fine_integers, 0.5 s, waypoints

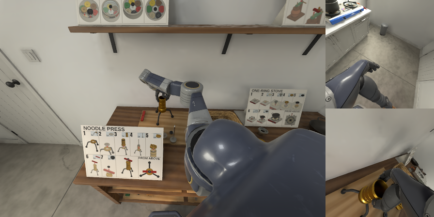R 552 -546 208, 0 1 -100, -35 -94 -1, 49, tips 14 15 124, 24 79 125, 6 78 125, -10 43 56, -22 41 51. L 366 459 433, 61 -37 -70, -10 -91 40, 96, tips 15 12 123, 21 -106 124, 4 -106 125, -13 -107 122, -28 -104 102. Base. Head -47 40. Camera 90 -61 684, 52 -56 -64, -73 -69 0
55203,-54554,20815,-30861,5587,5,4896,1434,1455,12418,2383,7906,12522,577,7798,12502,-1015,4264,5564,-2177,4146,5132,36553,45874,43305,25646,535,9065,9600,1502,1196,12309,2110,-10564,12424,398,-10617,12530,-1256,-10691,12154,-2816,-10436,10223,0,0,0,-8142,7001

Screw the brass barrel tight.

55272,-54652,20699,-30719,-6446,73,5837,1427,985,12428,2390,8281,12527,568,8294,12523,-1029,4293,5522,-2107,4083,5187,36560,45795,43330,25648,530,9075,9600,1501,1195,12310,2110,-10563,12425,399,-10616,12531,-1257,-10691,12154,-2816,-10435,10223,1,3,3,-8126,7001
